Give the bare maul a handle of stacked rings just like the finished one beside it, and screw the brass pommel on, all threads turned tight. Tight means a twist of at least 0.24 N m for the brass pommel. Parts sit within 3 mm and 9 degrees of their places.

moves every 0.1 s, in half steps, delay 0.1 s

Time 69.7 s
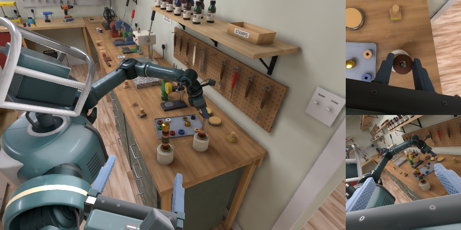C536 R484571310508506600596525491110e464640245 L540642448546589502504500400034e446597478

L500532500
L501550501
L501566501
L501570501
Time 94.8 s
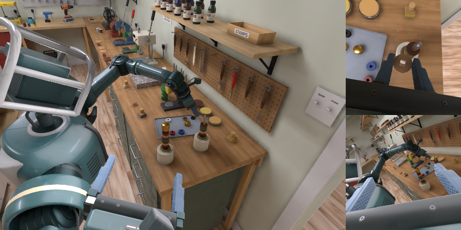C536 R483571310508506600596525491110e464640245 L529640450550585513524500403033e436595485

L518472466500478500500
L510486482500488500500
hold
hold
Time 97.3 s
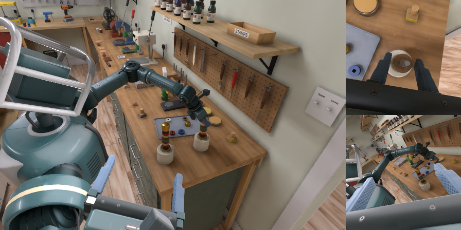C536 R484571310508506600596525491110e464640245 L540653448548585520538500408043e449600476

hold
L477492494e487484507
L453488492500498503500e476480515
L432502513500488503500
L424528539497480503500
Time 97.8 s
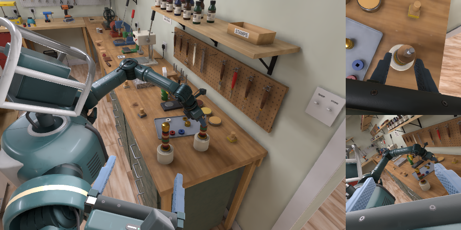C536 R483571310508506600596525491110e464640245 L534652447548586521539500408043e447597478

L422546558497476503500
L425552561497476506496
L428558558497474506500
L429566556498474504500
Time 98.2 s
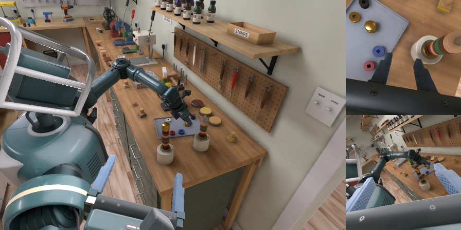C536 R483571310508506600596525491110e464640245 L517661459541587527555500416039e435601486

L434572555497474503500
L440572550496474504500e459524520
L451560539498478504500
L465546528500484503500
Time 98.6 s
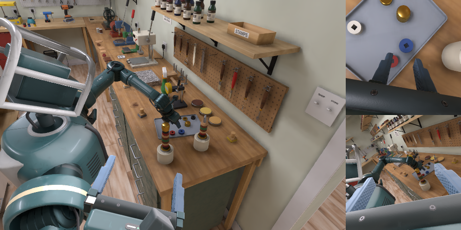C536 R483571310508506600596525491110e464640245 L504676470534589532570499428039e425607492

L481526515
L494510506
hold
hold
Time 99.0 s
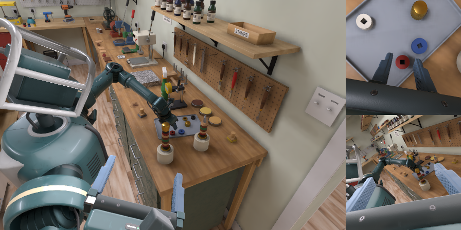C536 R483571310508506600596525491110e464640245 L500681473531589534573500432039e423609493

L501518499
L504538499
L503546500
L501540499
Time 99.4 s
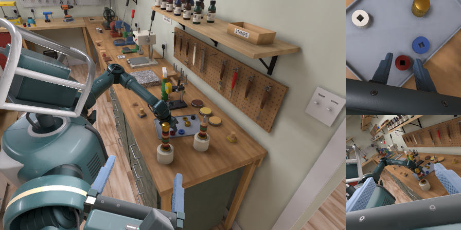C536 R483571310508506600596525491110e464640245 L501686472531589534573500432039e424611493

L500528500
L500516500
L500508500
hold
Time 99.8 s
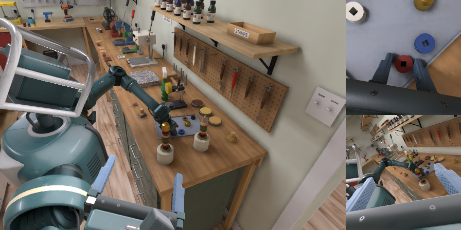C536 R484571310508506600596525491110e464640245 L501691472531589534573500432039e425613493

hold
L500500500500500500488
hold
hold
hold
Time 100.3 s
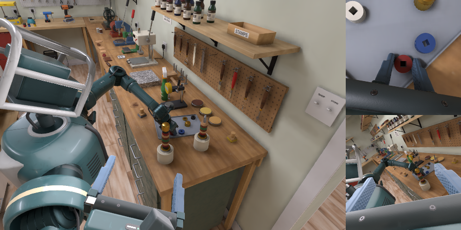C536 R484571310508506600596525491110e464640245 L501691472531589534573500432031e426614493

hold
L500500500500500500494
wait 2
L501476499
L506448494500504500500e491474503
L522426482500514500500e503466497
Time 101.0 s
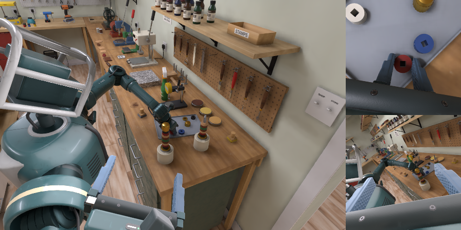C536 R484571310508506600596526491110e464640245 L501688472531589534573500432031e425613493

L537418470500524500500e510464493
L550416460499530501500
L553414457500534500500
L553416454500534500500
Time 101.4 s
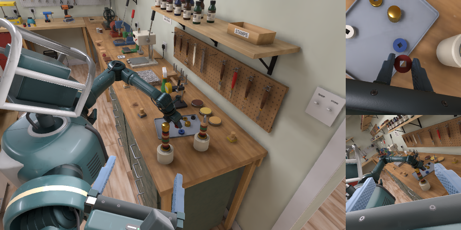C536 R484571310508506600596526491110e464640245 L509671465536589527559500420031e427606491

L552418456500534500500
L555416456500534500500
L555418456500534500500e532464475
L553418454500534500500
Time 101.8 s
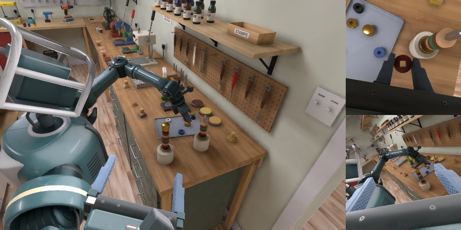C536 R484571310508506600596525491110e464640245 L521653456542589517538500407031e433600487

L549418456500534500500
L540434464500528500500
L532450472500520497500
L517474486500510497500
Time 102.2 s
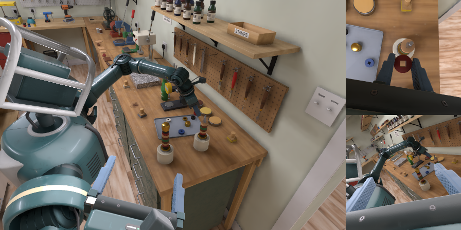C536 R484571310508506600596525491110e464640245 L530638448544589508516500401031e440593482

L506490494500504500500
L500500500
hold
hold
hold
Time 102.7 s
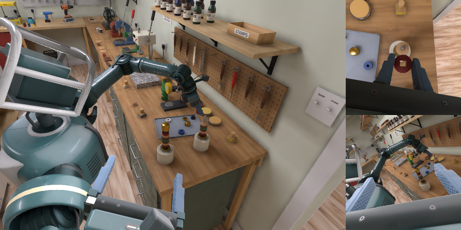C536 R484571310508506600596525491110e464640245 L532635446545589506513500401031e442592480

hold
L500502503
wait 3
L518502502
L538504505
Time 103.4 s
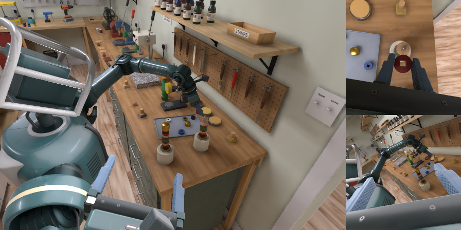C536 R484571310508506600596525491110e464640245 L532636447545589506513500401031e441592480

L544510505
L535512505
L520516503
L507522502
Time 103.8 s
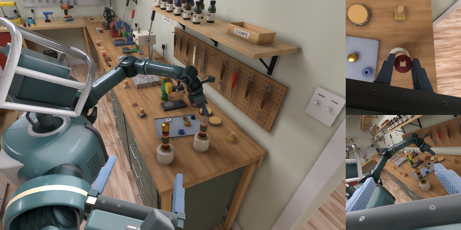C536 R484571310508506600596526491110e464640245 L539638448545589506513500401031e447594477

L500524500
L500526500
L500526500
L499526501
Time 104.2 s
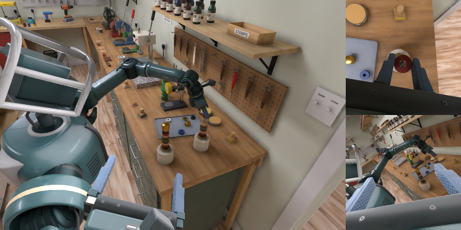C536 R483571310508506600596525491110e464640245 L540642448545589506513500401031e447596477

L500528500
L501534501
L500526500
L500516500500500500510e500498500
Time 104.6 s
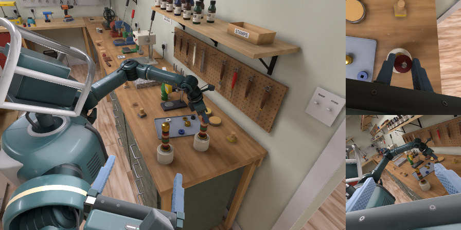C536 R483571310508506600596525491110e464640245 L540649448545589506513500401031e448599477

hold
hold
hold
hold
hold
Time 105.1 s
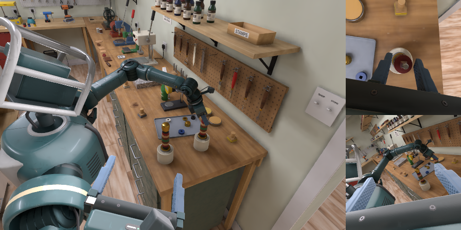C536 R484571310508506600596525491110e464640245 L540651448545589506513500401041e448598477

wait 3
L501500499
hold
L500500500
hold
L496498501
L477490500500498500500
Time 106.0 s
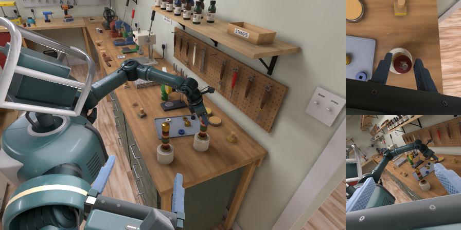C536 R484571310508506600596525491110e464640245 L540651448545589506513500401041e448598477

L459484503500496500500
L451486536500488497500
L458498568502478496496
L475520590502470496500
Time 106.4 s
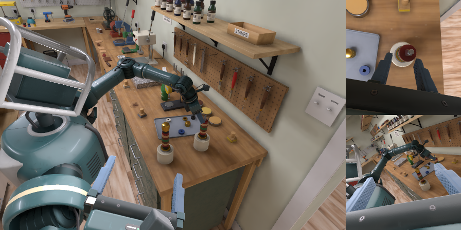C536 R483571310508506600596525491110e464640245 L533648450545589508517500401041e442597481

L494540595501468499500
L505554595501468499500
L508554592502470496500
L509556591503470494500e503520503
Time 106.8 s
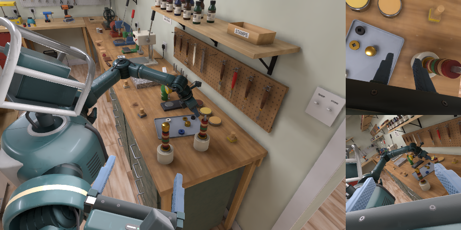C536 R484571310508506600596526491110e464640245 L530655470544588519539501408037e436601486

L509556591503470497500
L512556588503470497500
L511558589502470496500
L511558589503470494500
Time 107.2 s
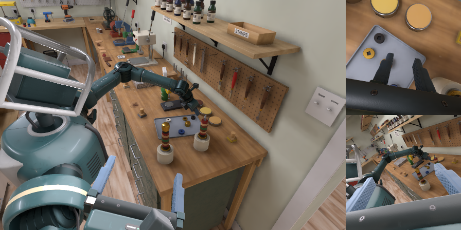C536 R484571310508506600596525491110e464640245 L533669491540586531560501420037e438608486

L509554585503472494500
L507544571503476497500
L506532552501482499500
L504516527501490499500
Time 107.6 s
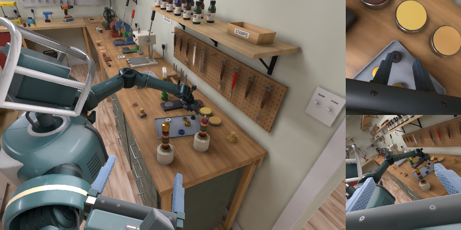C536 R484571310508506600596525491110e464640245 L534678507536584539573500432037e441613484

hold
hold
hold
L499520499
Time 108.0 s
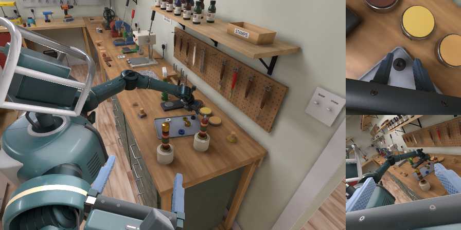C536 R483571310508506600596525491110e464640245 L535680510535584541576500435037e443614483

L497538497
L497546497
L501540499
L501530499
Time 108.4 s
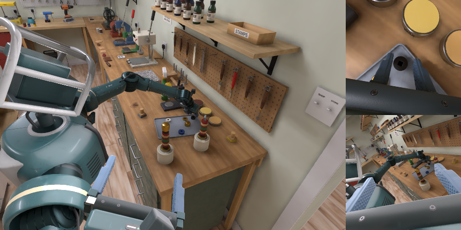C536 R484571310508506600596525491110e464640245 L534687510535584541576500435037e443617483

L501518499
hold
hold
L500500500500500500488
